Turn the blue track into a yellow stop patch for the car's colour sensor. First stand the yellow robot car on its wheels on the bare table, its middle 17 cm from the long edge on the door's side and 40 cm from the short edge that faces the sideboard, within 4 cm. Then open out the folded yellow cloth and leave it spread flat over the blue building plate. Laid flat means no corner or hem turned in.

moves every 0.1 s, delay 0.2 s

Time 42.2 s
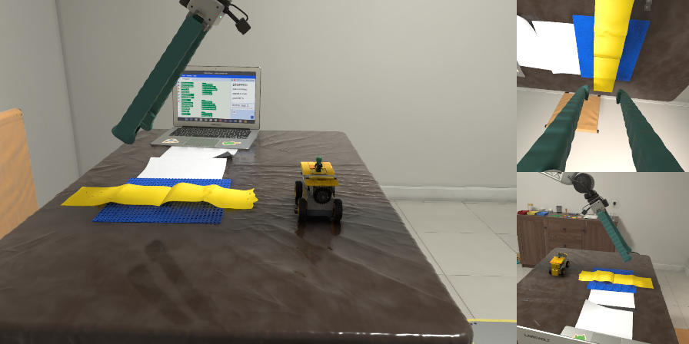C519 R432553476443582504493500400095e616434463

hold
hold
hold
hold
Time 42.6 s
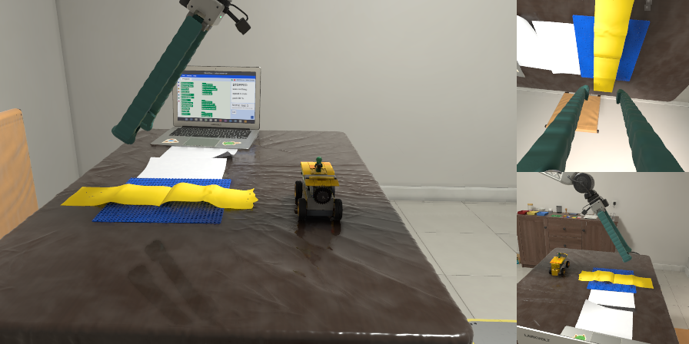C519 R432553476443582504493500400095e616434463

hold
hold
hold
hold
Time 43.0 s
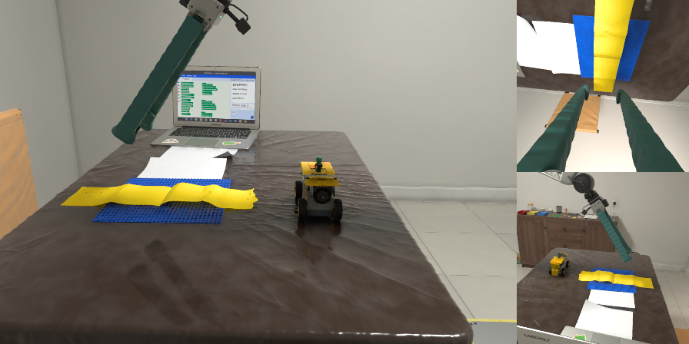C519 R432553476443582504493500400095e616434463

done
